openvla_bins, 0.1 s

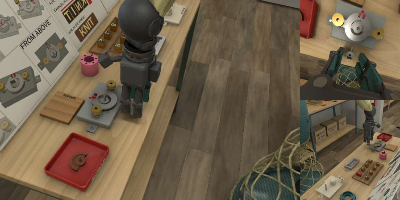R -35 4 703, -8 68 73, 29 -68 67, 43. Camera 567, 8 -68 -73

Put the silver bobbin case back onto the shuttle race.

128 130 130 128 128 128 80
